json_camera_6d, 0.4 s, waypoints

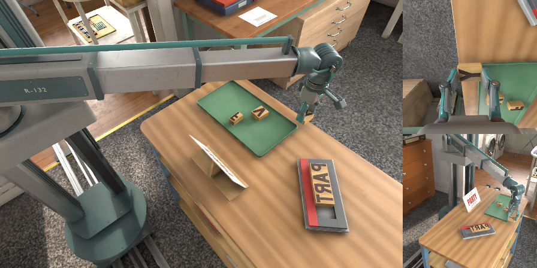R 366 -70 901, 9 61 79, -78 53 -32, 49. Camera 761, -9 -61 -79
{"arm": {"position": [0.366, -0.070, 0.901], "rotation": [0.614, 0.589, -0.525, -0.784, 0.532, -0.321], "gripper": 0.049}}

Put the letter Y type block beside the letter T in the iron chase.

{"arm": {"position": [0.359, -0.030, 0.834], "rotation": [0.919, 0.254, -0.301, -0.384, 0.752, -0.536], "gripper": 0.039}}
